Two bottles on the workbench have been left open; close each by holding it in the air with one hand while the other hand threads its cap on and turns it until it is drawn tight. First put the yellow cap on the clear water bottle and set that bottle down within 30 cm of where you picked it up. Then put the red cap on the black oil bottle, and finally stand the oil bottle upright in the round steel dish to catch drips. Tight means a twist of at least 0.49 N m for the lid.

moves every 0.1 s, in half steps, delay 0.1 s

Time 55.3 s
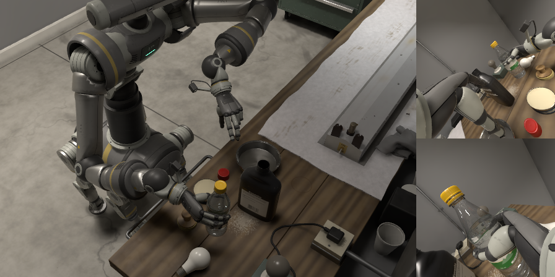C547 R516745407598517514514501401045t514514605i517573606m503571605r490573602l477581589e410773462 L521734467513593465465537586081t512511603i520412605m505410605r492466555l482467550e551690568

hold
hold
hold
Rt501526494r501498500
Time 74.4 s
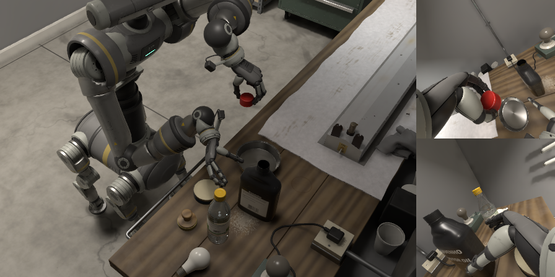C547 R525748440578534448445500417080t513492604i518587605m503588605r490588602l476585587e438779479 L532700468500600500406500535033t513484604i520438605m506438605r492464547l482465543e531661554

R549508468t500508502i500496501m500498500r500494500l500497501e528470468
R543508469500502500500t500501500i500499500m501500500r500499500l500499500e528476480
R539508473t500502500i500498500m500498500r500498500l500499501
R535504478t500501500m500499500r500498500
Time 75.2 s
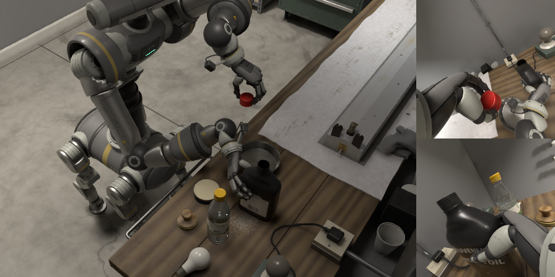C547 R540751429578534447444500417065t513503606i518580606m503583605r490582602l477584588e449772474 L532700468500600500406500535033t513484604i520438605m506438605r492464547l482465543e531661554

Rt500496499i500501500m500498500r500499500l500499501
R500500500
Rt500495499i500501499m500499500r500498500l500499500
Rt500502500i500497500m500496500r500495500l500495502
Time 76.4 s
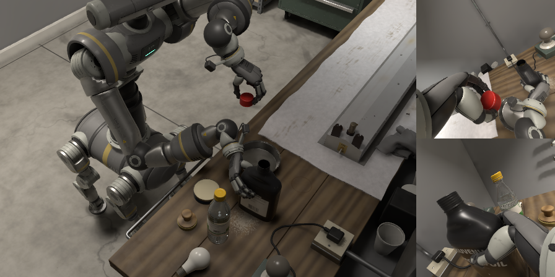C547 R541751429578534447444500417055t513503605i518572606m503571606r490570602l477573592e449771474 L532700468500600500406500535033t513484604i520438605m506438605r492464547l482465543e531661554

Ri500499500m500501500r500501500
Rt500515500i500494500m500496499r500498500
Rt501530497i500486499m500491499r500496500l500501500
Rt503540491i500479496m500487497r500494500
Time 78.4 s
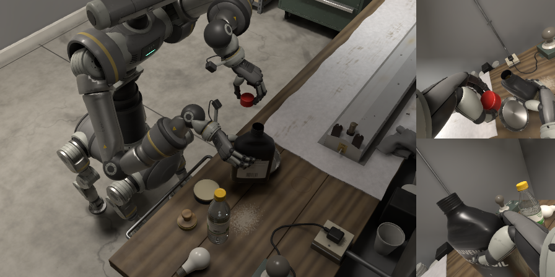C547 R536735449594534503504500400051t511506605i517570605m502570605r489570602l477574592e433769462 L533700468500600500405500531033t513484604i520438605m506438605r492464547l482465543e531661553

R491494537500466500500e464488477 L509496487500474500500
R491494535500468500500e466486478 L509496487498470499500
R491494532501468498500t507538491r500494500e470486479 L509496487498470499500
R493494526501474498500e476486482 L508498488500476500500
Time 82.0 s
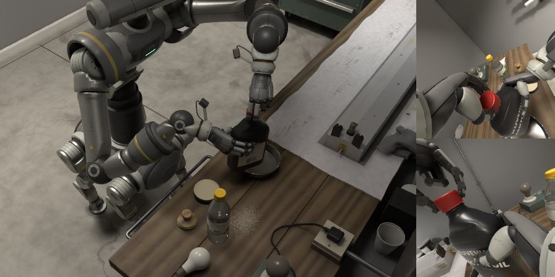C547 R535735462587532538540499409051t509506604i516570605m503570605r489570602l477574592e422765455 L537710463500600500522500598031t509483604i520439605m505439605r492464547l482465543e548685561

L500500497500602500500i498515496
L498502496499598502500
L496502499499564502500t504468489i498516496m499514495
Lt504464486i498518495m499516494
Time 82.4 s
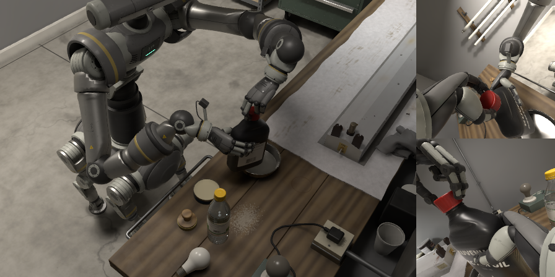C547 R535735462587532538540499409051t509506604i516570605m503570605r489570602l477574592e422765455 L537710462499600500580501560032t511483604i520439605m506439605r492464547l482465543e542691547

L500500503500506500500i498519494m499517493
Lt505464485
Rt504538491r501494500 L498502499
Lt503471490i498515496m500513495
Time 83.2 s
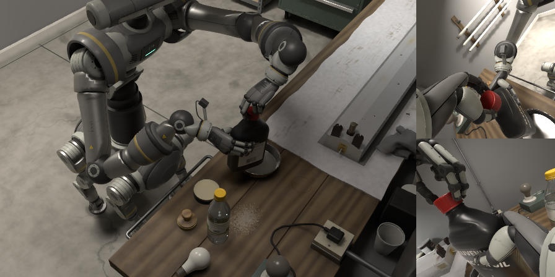C547 R535735462587532538541499409051t508506604i516570605m503570605r489571602l477574592e422765455 L537710463499600500583501555034t512485604i521438605m505439605r492464547l482465543e539691544

Li500499500m500499500
Lt500501500i500498500m500497500
Lt500506499i499493500m500494500r500500501l500500501
Lt501509499i499492500m500492500r500503503l500500503
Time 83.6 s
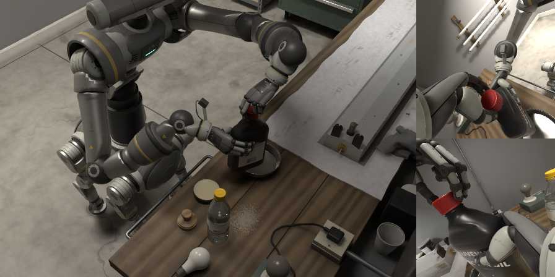C547 R535735462587532538541498409051t507506604i517570605m503570605r490571602l477574592e422765455 L537710463499600500583501555038t512486604i521436605m505436605r492464547l482465543e539692544

Lt501506500i499494500r500501504l500501503
Lt501502501i500498500m500497500r500502504l501502505
Lt500499501r500500505l500501503
L499498502498498499500i500501500
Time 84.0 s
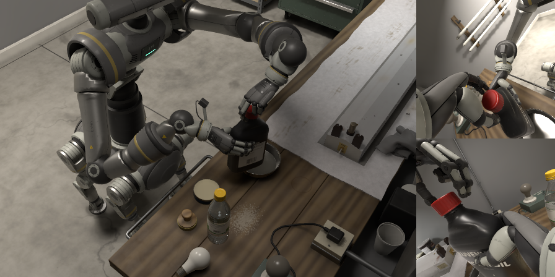C547 R535735462587532538541498409051t506506604i517569605m503570605r490571602l477574592e422765455 L537710463499600500583501555051t513493604i520429605m505430605r492466551l482467547e539692544

L499498502500486497500l500500501
L500496503501468498500t500499500r500500502e521492534
Rt508539491r500495499l500499500 L500496503501438498500
L499498502501410498500l501500501
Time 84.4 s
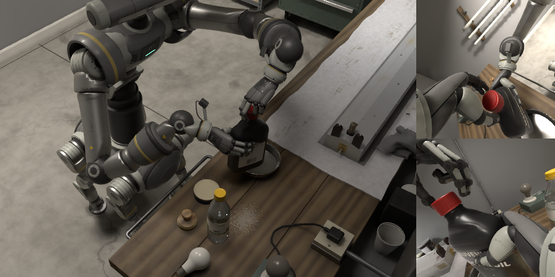C547 R535735462587532538541498409051t506506604i517569605m503570605r490571602l477574592e422765455 L537710463500600501572499569050t512492605i520430605m505430605r492466555l482467549e542691547

L497498503498400499500e526466568
L497498500497400500500
Rl499498500 L497498500499402502500
L497500500500402503500e481438513
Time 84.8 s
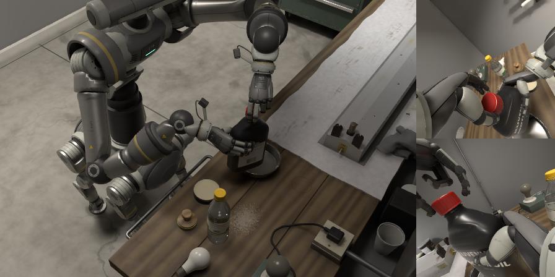C547 R534735462587532538541498409051t507506604i517569605m503570605r490571602l477574592e422765455 L537709463501600501507499600049t512492605i520430605m505430605r492466556l482467549e547684561

L499500502500400500500
L499498502500396500500l500501501
Rr500494500l501498500 L498498499500394500500e449448455
L500498497500392500500
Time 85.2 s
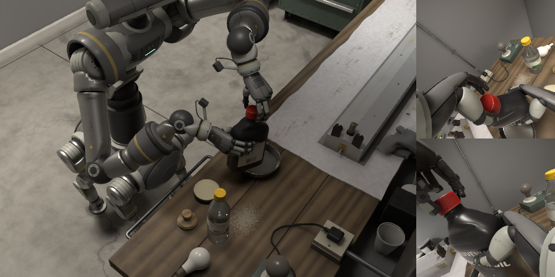C547 R535735462587532538541498409051t507506604i517569605m503570605r490571602l477572592e422765455 L537710463500600501436499577049t512492605i520430605m505430605r492466556l482467550e541672560

L498498499498392499500
L499498502498392499500e434486424
L497498503500416500500
L496498502500460500500
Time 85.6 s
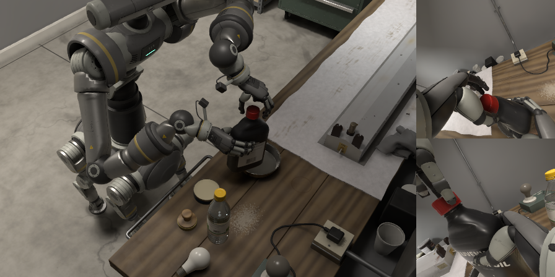C547 R535735462587532538541498409051t508506604i517569605m503570605r490571602l477571592e422765455 L537709463499600500400499509049t512492605i520430605m505430605r492466556l482468550e528665546

hold
hold
Lt500497500i500504500m500504500
Lt500494500i500507500m500507500
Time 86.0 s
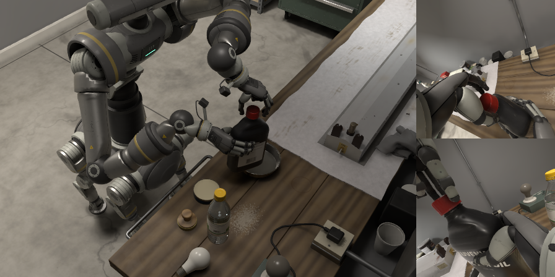C547 R535735462587532538541498409051t508506604i517569605m503570605r490571602l477571592e422765455 L537709463499600500400499499049t512492605i520430605m505430605r492466556l482468550e525665542

Lt500491500i500510500m500510500
Lt500489500m500510500
Lt500496500i500505500m500502500
Lt500499499i499500500m500502499
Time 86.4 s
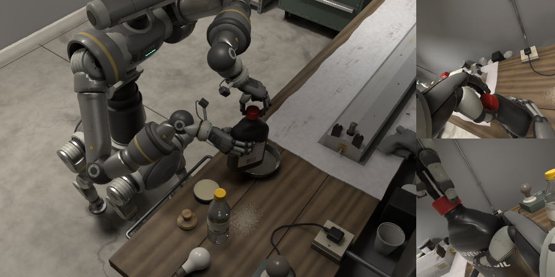C547 R535735462587532538541498409051t508506604i517569605m503570605r490571602l477571592e422765455 L537709463499600500400499500034t512485605i520440605m505437606r492466556l482468550e525665542

Lt501486497i499506499m500509497r500500499l500499499
Lt503471491i498513496m500516494r500500497l500500498
Lt504463485i498518494m499520492l501500498
Ll501500498
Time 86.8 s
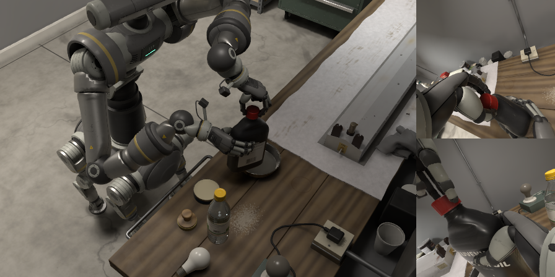C547 R535735462587532538541498409051t508506604i517569605m503570605r490571602l477571592e422765455 L537710463499600500400499500030t513483604i520442605m506438605r492466554l482467549e525665542

L500498500500520500500t503464485i498518494m499521492r500500498l501500498
L500500500500558500500r500500498l500500498
L500500503500586500500r500500498l500500498e551500563
L500498503500594500500t501469488i499515495m500519493r500500498l500500498
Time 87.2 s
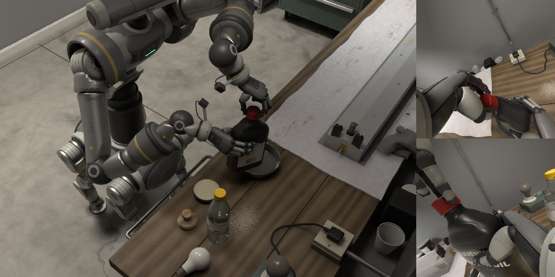C547 R535735462587532538540498409051t508506604i517569605m503570605r490571602l478571592e422765455 L537710463499600501404499528029t514482604i519443605m504439605r492466551l483467547e529666546

L499498502500596500500i499515496r500500498
L499500502500596500500t499476492i499511497m501515495r500500498l500499498e552536553
L500500503500596500500t498478494i499509498m501513496r500500498
L499498502499596502500t498480494i499508498m501512496
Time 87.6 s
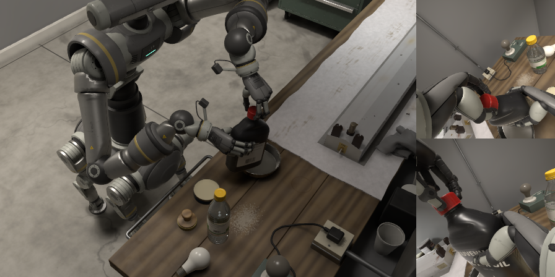C547 R535735462587533538540498409051t509506604i517570605m503570605r489570602l478571592e422766455 L537710463500600502446499584029t514483604i520443605m505439605r492466549l482467544e540670559

L501500498499574502500t499489498i500504499m500506498e525542514
Rl499498500 L501500498497536500500t500499500i500501500m499500500r500500501l500501501
L497498500500510500500t500499500i500499500m499499500
Lt500499500
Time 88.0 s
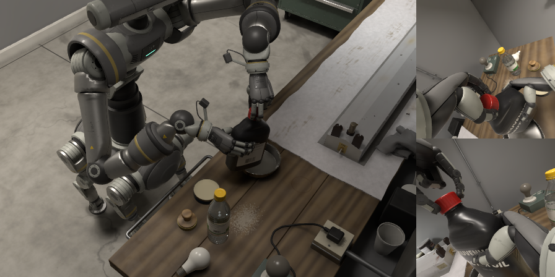C547 R535735462587533538540499409051t510506604i517570605m503570605r489570602l477570592e422765455 L537710463500600500486500599032t515486605i520443605m505439605r492466549l482467544e546678563

Rl500498500 Lt500499499i500498500m500499500
Lm500498500
Lt499503499i500495500m500495500
Rt504539490l501497500 L499498502t498507500i500492500m500492500r500500502l500500501
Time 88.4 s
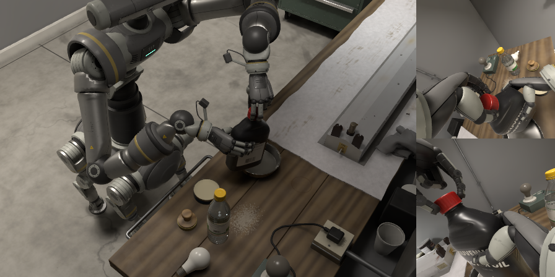C547 R535735462587532538540498409051t510506604i517570605m503570605r489570602l477569591e422765455 L537710463500600501486499599035t515486604i520441605m504437605r492466549l482467545e546678563

Lt497508500i500490500m500492500
Lt498505500m501495500r499499504l500500503
Lt499500500m501499500r500500503l500500503
Lr500500503
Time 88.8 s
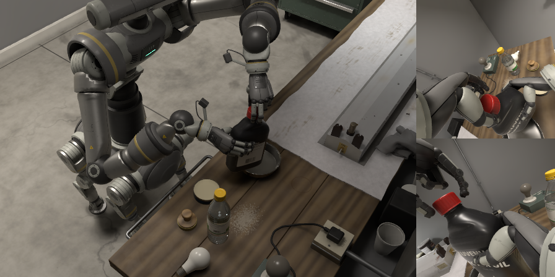C547 R535735462587532538541498409051t508506604i517569605m503570605r489570602l478570591e422765455 L537710463500600501486499599052t513494604i520431605m505429605r492466552l482467547e546678562

L499492502t500501500i500497500m500498500
L499482502r500500502l501500501
L499476502i500497500l501500501
L499476502t500503500i500496500m500497500l500500501
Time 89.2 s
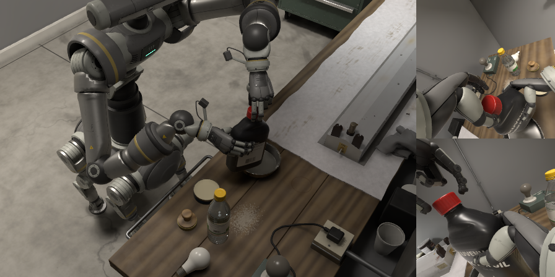C547 R535735462587532538541498409051t508506604i517569605m503570605r489570602l478570591e422766455 L537707463500600501486499599054t513494604i520428605m505427605r492466555l482467549e546678562

Rt504539491l501496501 L500484500l500500501
L500492500
L499498502
Rl501498500
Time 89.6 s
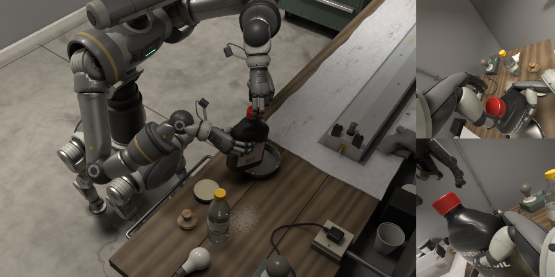C547 R535735462587532538541498409051t508506604i517569605m503570605r489570602l478570592e422766455 L537705463500600501486499599059t513496604i520424605m505425605r492466556l482467550e545677562

hold
hold
hold
Lt500502501i499498501m500504499
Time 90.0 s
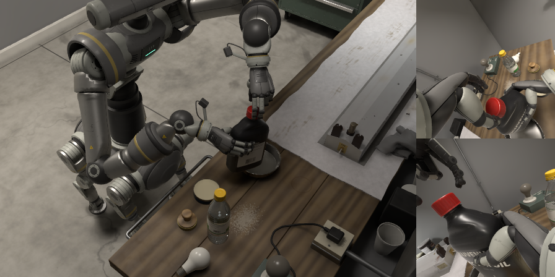C547 R535735462587532538541498409051t507506604i517569605m503570605r489570602l478570591e422766455 L537705463500600501486499599059t513496604i520424605m505425605r492466556l482467550e545676562

Lt500506501i497493501m499519492
Lt500510500i494490500m499535474
Lt500511498i494490498m500532463
Lt500508498
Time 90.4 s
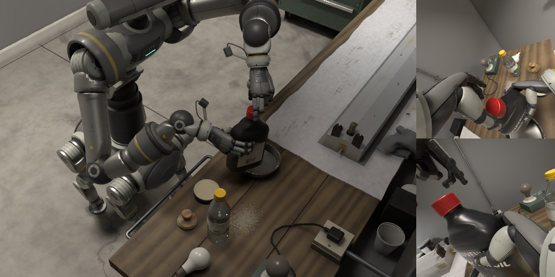C547 R535735462587532538541498409051t507506604i517569605m503570605r489570602l478570591e422766455 L537705463500600501486499599058t512504605i516415605m504453589r492466556l482467550e545677562

Li498497499
Lm500502494
Lm500501495
L500498500499498502500t500494501i499501500
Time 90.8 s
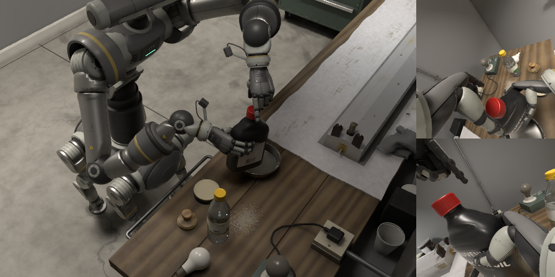C547 R535735462587532538541498409051t507506604i517569605m503570605r489570602l478570591e422766455 L537705463500600501486499599060t512510603i513411604m505464565r492466556l482467550e545677562

L503498503496488510500t500490501i499505501
L507500504494478519500t500488501i500508501
L509500505493472523500t500488500i500510501
Rt507539491i500480497l501497501 L507500504492470522500t500494500i500510500
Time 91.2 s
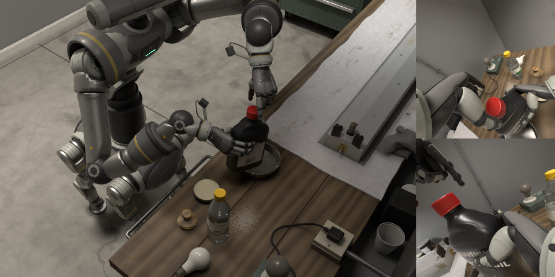C547 R535735462587532538541498409051t507506604i517569605m503570605r489570602l478570591e422765455 L538705463491600497475500597046t513499604i513418605m505464562r492466556l482467550e546677563

L506500505492470522500t500495500i500506500
L506502508492472522500i500505500e507500522
Rl501498500 L506504508490472521500t500495500i500504500
L505502507489472519500t501490500i501509501m500500498r500500498l500500499
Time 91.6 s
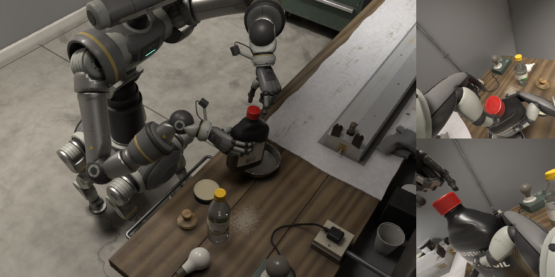C547 R535735462587532538541498409051t508506604i516569605m503570605r489570602l478570592e422765455 L539705464476596487454500589035t513493604i513427605m505464562r492466556l482467550e548678567

L503504508486472519500t500499500i500503500m500499500r499500500l500499500
L503504508486472519500t500503500i500499500m500500501l500500501
L502506510484472518500m500500501r500500501l500500501
L501506508484470518500
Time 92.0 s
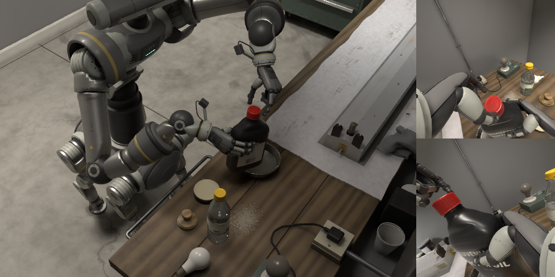C547 R535735462587532538541498409051t508506604i516569605m503570605r489570602l478570592e422765455 L540706465466590472436500577032t513491604i513430605m505463562r491466555l482467550e550680573

L501506508483470517500
L499506507483472514500e505500525
L498508509483472514500
L493506508480472514500
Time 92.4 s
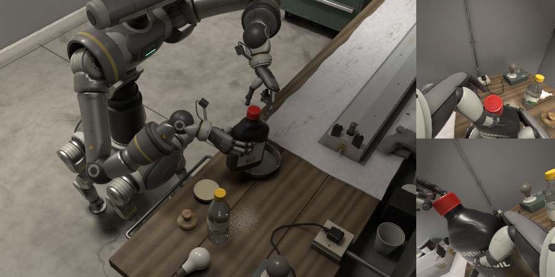C547 R535735462587532538541498409051t508506604i516569605m503570605r489570602l478570592e422765455 L540707466465581453421501561034t513493604i513429605m505464562r492466556l482467550e551681579

L495508506480470514500
L496508505479470511500
L493508505478472510500
L493506505478472510500
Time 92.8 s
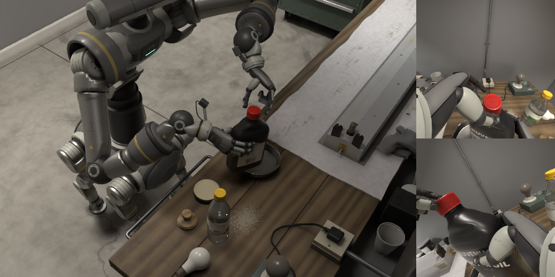C547 R535735462587532538541498409051t508506604i516569605m503570605r489570602l478570592e422765455 L540709466470569434409501542034t513493604i513429605m505464562r492466556l482467550e553683582

L493508502478470510500e505518494
L492508501478470507500e503518484
L490508499478472504500e503522479
L491506498476472503500
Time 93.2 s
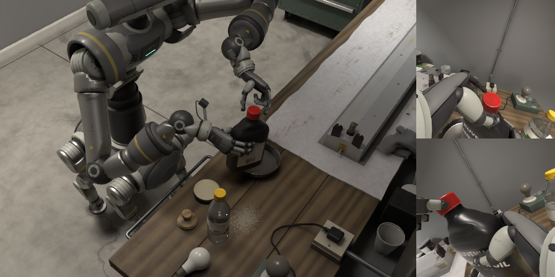C547 R535735462587532538541498409051t508506604i516569605m503570605r489570602l478570592e422766455 L538710466482555418402500521034t513493604i513429605m505464562r492466556l482467550e554688580

Rt505539491m500488498l499498500 L493506496476472503500e503546466
L494508495476470503500e501568459
L494508495476470500500e498576453
Rl501497501 L494504495477474499500e493572454
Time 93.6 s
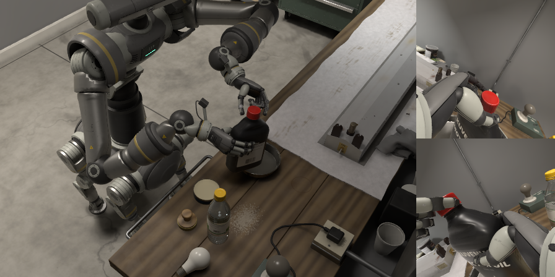C547 R535735462587532538541498409051t507506604i516569605m502570605r489570602l477570591e422765455 L538711465500539408400500500034t513493604i513429605m505464562r492466556l482467550e554698573

L495504496484484500500e494546471
hold
Rl501498500
hold
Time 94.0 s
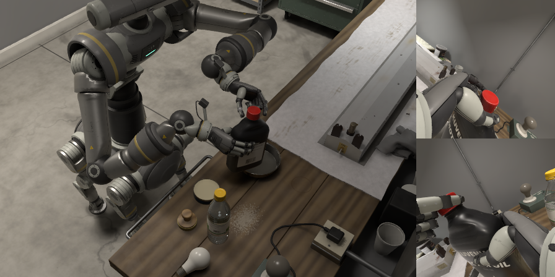C547 R535735462587532538541498409051t508506604i516569605m502570605r489570602l478570592e422766455 L538712464510530405401500490034t513493604i513429605m505464562r492466556l482467550e554708567

hold
L500500497e498508496
L500496497t500497500i500502500e498514493
Lt500494500i500505500e498510496
